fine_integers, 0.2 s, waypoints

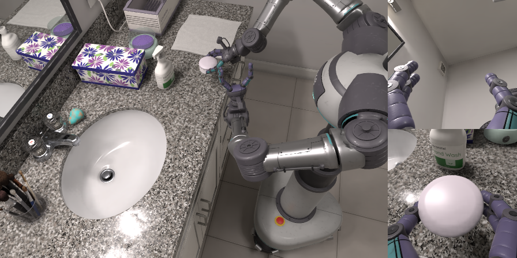R 451 -124 91, 80 19 -57, 22 -97 -1, 56, tips 0 -35 96, 8 33 97, -8 32 97. L 337 9 223, 14 -23 96, -89 -46 2, 70, tips 0 41 95, 8 -41 97, -8 -40 97. Camera 240 588 803, 21 -52 -83, -95 -29 -6
45055,-12372,9129,-26727,-2947,-13973,5614,0,-3526,9632,760,3260,9690,-760,3176,9689,33655,925,22336,2932,-1483,20253,7016,0,4116,9547,760,-4052,9655,-760,-4008,9660

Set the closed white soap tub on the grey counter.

45446,-12322,5528,-26793,-2900,-14066,4119,0,-2466,9628,760,2323,9678,-760,2244,9673,33647,934,22323,2927,-1484,20253,7021,0,4108,9551,760,-4134,9639,-760,-3974,9649
